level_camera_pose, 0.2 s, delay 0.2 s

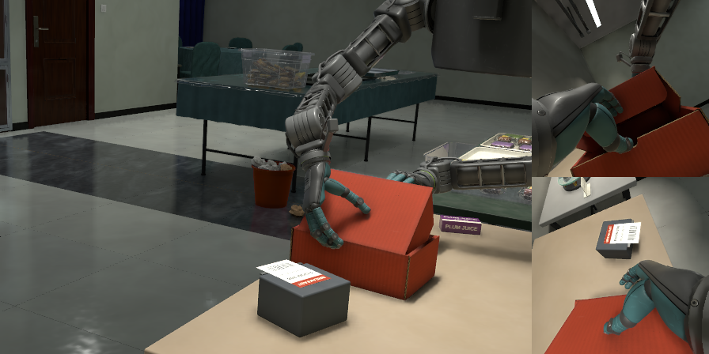R 192 389 1302, 78 60 -18, -59 58 -56, 79, tips 17 1 125, 21 96 125, 4 96 126, -13 94 122. L 280 389 1422, -52 65 -56, 32 75 58, 54, tips 15 -13 124, 21 -81 125, 5 -82 125, -12 -82 121. Base. Camera 1312, 1 23 97, 100 -6 0
R548597576578560482441558444079t500500500i500500500m500500500r500500500 L570597606448565444532575558054t500500500i500500500m500500500r500500500 B500500500

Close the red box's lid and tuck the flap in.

R549598576577561482441557443086t494494499r500501500 L570598605449567446533573560055m499500501r500499500
